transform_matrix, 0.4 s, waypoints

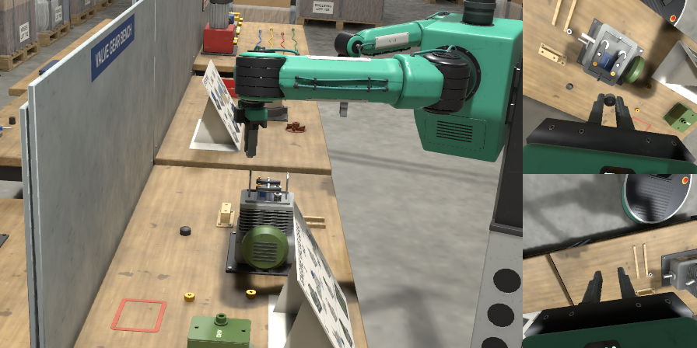R 463 -332 325, -1 0 -100, -36 93 1, 28. L 557 155 316, 0 -1 -100, -67 74 0, 21. Base. Camera -214 1908 933, 36 -87 -34, -91 -41 6
right matrix: -0.934 -0.358 -0.007 0.463 -0.358 0.934 0.004 -0.332 0.005 0.006 -1.000 0.325; gripper: 0.028
left matrix: -0.745 -0.667 -0.003 0.557 -0.667 0.745 -0.006 0.155 0.006 -0.002 -1.000 0.316; gripper: 0.021
base: 0.000 0.000 0.000

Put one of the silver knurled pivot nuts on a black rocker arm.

right matrix: -0.934 -0.358 -0.007 0.464 -0.358 0.934 0.005 -0.333 0.005 0.007 -1.000 0.324
left matrix: -0.267 -0.964 -0.008 0.532 -0.964 0.267 -0.008 0.082 0.010 0.005 -1.000 0.281; gripper: 0.000
